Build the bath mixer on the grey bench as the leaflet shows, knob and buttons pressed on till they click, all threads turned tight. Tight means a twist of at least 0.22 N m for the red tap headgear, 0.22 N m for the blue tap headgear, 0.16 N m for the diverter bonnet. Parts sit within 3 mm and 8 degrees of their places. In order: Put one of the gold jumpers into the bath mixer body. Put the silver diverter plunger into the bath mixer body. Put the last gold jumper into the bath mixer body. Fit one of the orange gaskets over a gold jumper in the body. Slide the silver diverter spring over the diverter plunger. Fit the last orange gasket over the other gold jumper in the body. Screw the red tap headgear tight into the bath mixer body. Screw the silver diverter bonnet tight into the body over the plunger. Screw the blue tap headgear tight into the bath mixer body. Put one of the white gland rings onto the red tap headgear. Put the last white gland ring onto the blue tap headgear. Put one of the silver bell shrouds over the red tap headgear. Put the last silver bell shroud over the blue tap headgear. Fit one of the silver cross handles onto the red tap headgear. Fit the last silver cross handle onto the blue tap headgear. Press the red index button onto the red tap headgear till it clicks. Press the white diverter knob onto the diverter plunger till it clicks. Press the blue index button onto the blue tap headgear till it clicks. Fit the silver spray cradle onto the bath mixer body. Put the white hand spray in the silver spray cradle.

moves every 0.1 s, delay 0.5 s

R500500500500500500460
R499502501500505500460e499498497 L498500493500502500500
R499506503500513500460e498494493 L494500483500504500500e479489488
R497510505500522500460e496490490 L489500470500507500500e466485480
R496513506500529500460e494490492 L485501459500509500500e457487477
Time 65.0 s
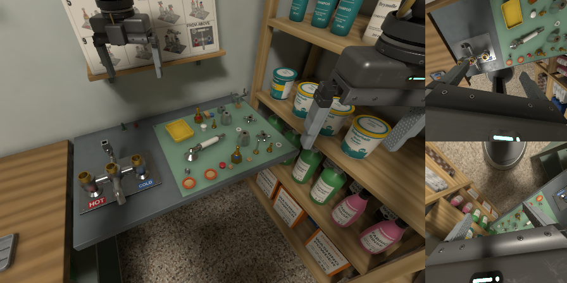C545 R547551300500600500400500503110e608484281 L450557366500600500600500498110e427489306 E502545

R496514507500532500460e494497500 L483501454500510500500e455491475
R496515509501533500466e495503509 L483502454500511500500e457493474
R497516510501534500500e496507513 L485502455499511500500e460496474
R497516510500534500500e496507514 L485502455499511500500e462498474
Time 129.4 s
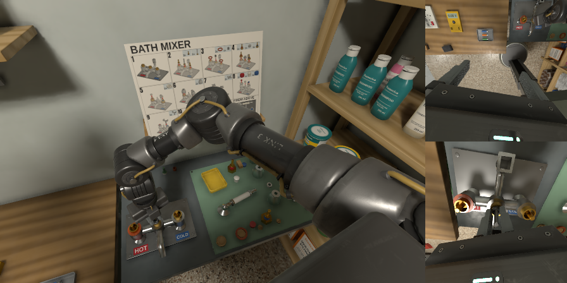C543 R449666326500600500577500563018e499564339 L398560274500600500600500508110e375483215 E473543

hold
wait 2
R501500498
R507500488
R516501478
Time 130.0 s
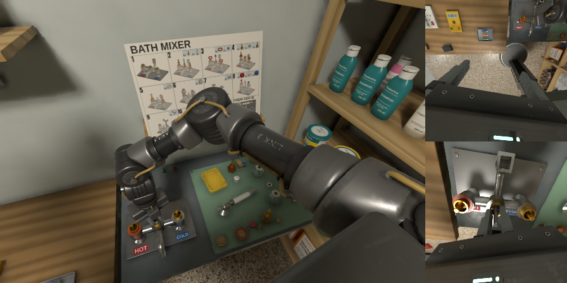C543 R449666326500600500577500563032e499564339 L398560274500600500600500508110e375483215 E473543

R531502479
R545503487500500500526e529500518
R554503496e537500521
R555504503e540501520
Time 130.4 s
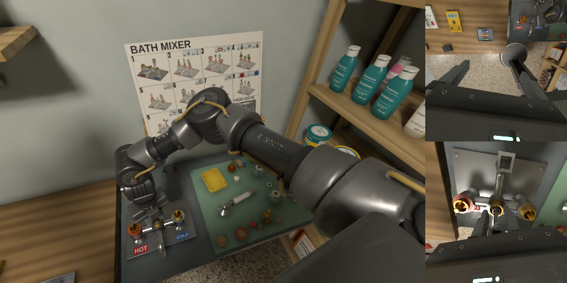C543 R450666324500600500577500563033e500564339 L398560274500600500600500508110e375483215 E473543

R555505505e543501519
R555505505e545501517
R555504505e548502515
R555504505e549503512
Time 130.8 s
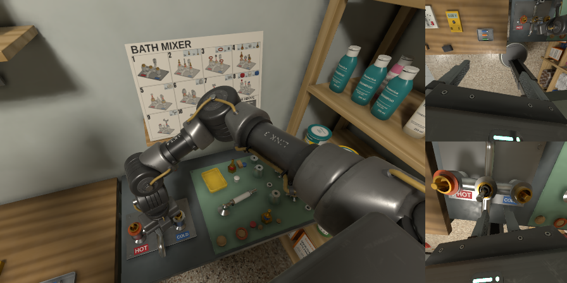C543 R465667318500600500577500563044e511565346 L398560274500600500600500508110e375483215 E473543

R554505505e549502509
R555505505e555503507
R552504505e561510502
R549505504
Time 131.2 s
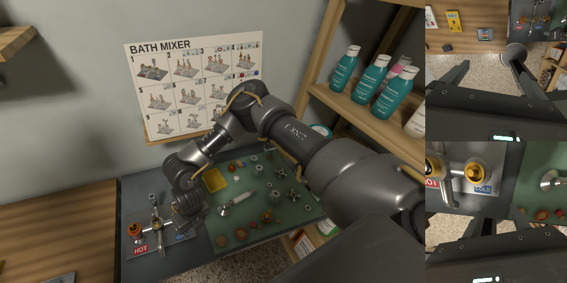C543 R491669320500600500577500563059e530566354 L398560274500600500600500508110e375483215 E473543

R535509503
R521512502
R508508501
hold
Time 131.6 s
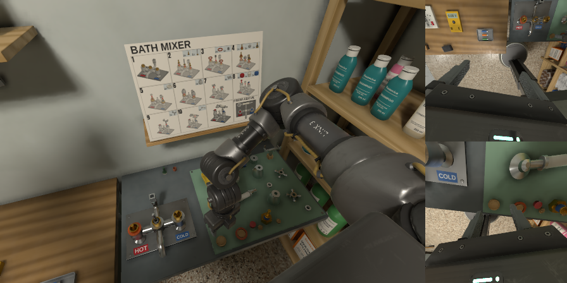C543 R512671322500600500577500563059e554569356 L398560274500600500600500508110e375483215 E473543

hold
hold
hold
R500510500
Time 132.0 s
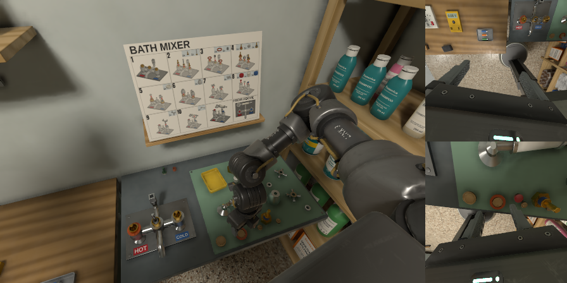C543 R525675324500600500577500563059e566572355 L398560274500600500600500508110e374483215 E473543

R499520500
R499523500
R499521500
R500518500
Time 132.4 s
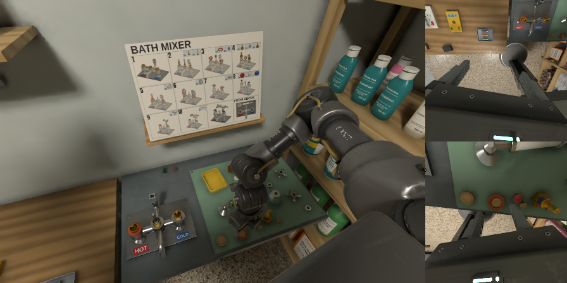C543 R525675324500600500577500563059e566572355 L398560274500600500600500508110e375483215 E473543

R500515500
R501509500
hold
hold
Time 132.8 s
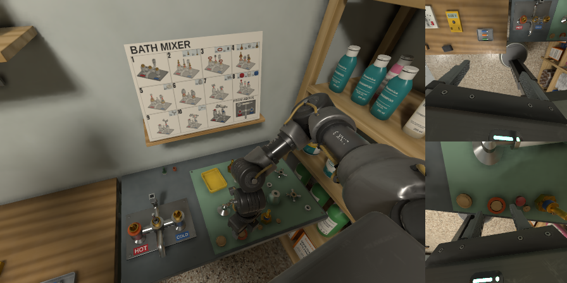C543 R525683324500600500577500563059e566578353 L398560274500600500600500508110e375483215 E473543

R500499500500499500479
hold
R500500500
hold
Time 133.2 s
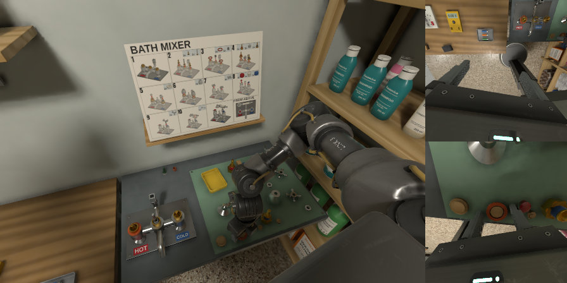C543 R525688324500600500577500563059e566581352 L398560274500600500600500508110e375483215 E473543

hold
hold
R495487501
R488475502500500501490
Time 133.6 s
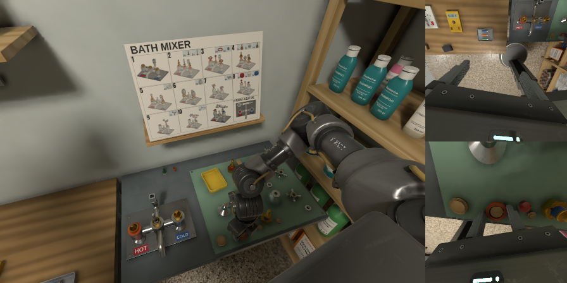C543 R525688324500600500577500564044e566581352 L398560274500600500600500508110e375483215 E473543

R472473504
R458476505e457482507
R449477507
R448478507
R448478507
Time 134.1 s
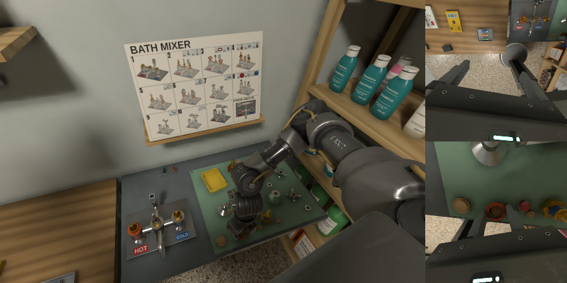C543 R521681324499600500577501564043e564578354 L398560274500600500600500508110e374483215 E473543

R450478507
R451478508500501500500
R451478507
R452480506
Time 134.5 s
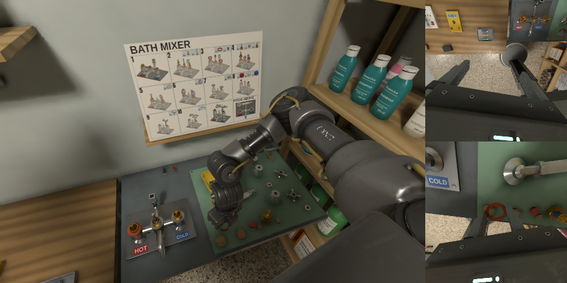C543 R503673327500600500577500564043e546570356 L398560274500600500600500508110e375483215 E473543

R457483506e465486490
R471495504
R484507503
R495514501
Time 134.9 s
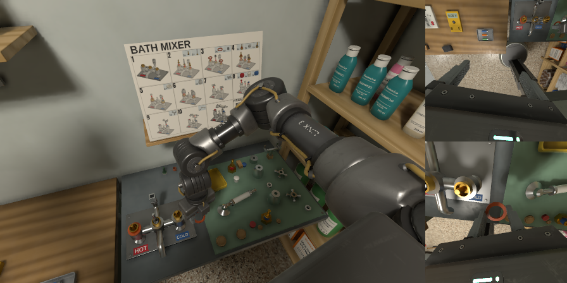C543 R481663330500600500577500563043e528564353 L398560274500600500600500508110e375483215 E473543

R499513501
R501508501
R500503500
hold
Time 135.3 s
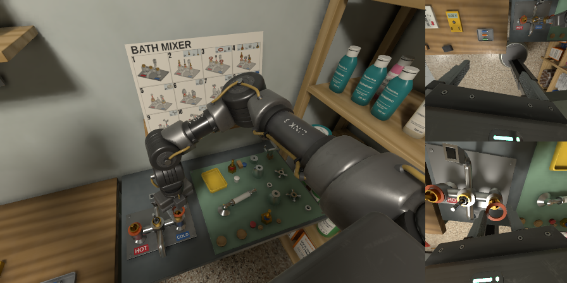C543 R468661332500600500577500563043e518562350 L398560274500600500600500508110e375483215 E473543

hold
hold
hold
hold
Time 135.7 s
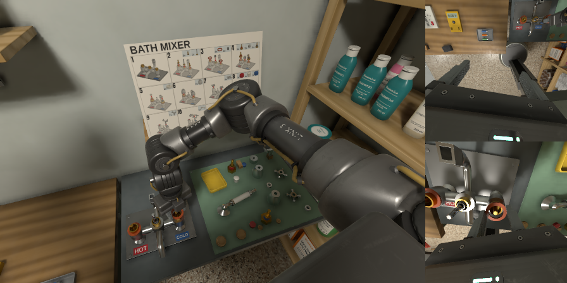C544 R467665332500600500577500563043e517565349 L398560274500600500600500508110e375483215 E473543

hold
hold
hold
R500502500
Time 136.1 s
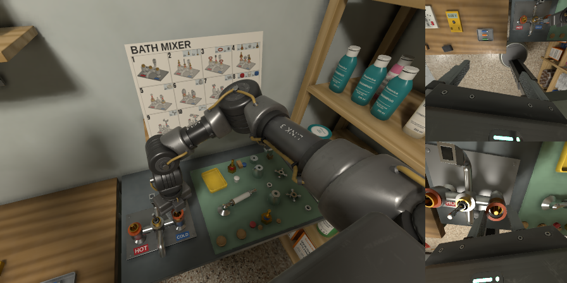C543 R467664332500600500577500563043e517565349 L398560274500600500600500508110e375483215 E473543

R500504501
R500505501
R500505500
R500505500
R500505500
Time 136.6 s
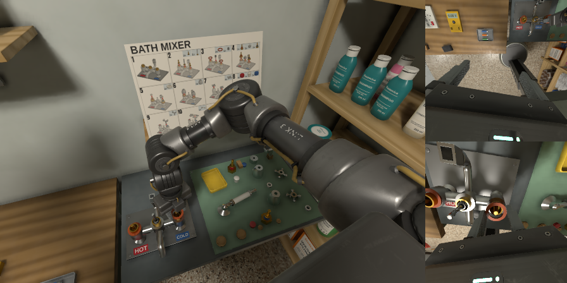C543 R467664332500600500577500563043e517565349 L398560274500600500600500508110e375483215 E473543

R501505500
R501505500
R500505500
R500505500
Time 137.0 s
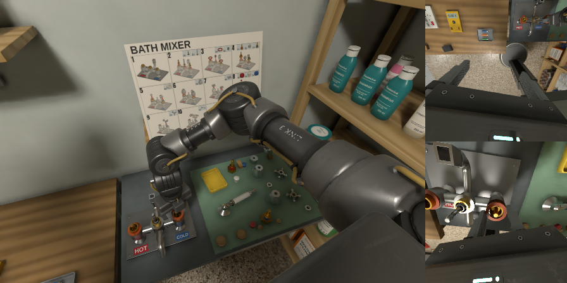C543 R467667332500600500577500563043e516566349 L398560274500600500600500508110e375483215 E473543

R500505500
R500504500
hold
R500502500
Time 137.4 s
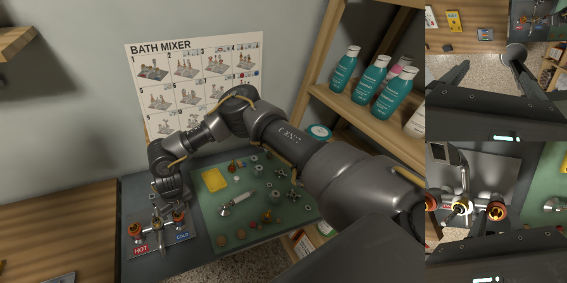C543 R467669332500600500577500563043e516568348 L398560274500600500600500508110e375483215 E473543

hold
R500502500500500500500
R500500500
hold
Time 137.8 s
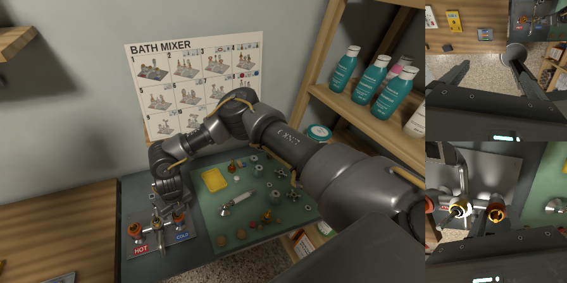C543 R467671332500600500577500563043e516569348 L398560274500600500600500508110e375483215 E473543

hold
hold
R500500500500500500516
hold
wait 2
